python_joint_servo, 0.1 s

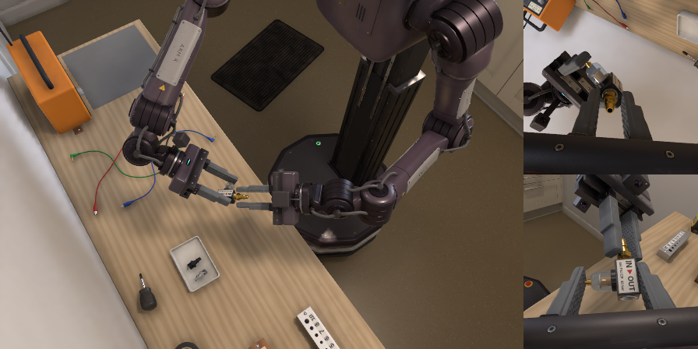R joints 78 -6 -121 29 -21 83 -152, 523 125 174, -56 72 -40, 69 68 26, 54. L joints -13 10 16 111 -57 -9 47, 508 161 182, 73 -64 -24, 48 73 -49, 23. Torso joints 857. Camera 709 526 1088, -26 -38 -89, -83 56 1
right.servo_j([1.361, -0.098, -2.109, 0.514, -0.373, 1.453, -2.658])
right.gripper.move(0.054)
left.servo_j([-0.232, 0.181, 0.287, 1.946, -1.003, -0.158, 0.825])
left.gripper.move(0.023)
torso.move(0.857)

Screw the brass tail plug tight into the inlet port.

right.servo_j([1.358, -0.099, -2.110, 0.510, -0.371, 1.455, -2.658])
right.gripper.move(0.045)
left.servo_j([-0.201, 0.104, 0.345, 1.927, -1.088, -0.197, 1.236])
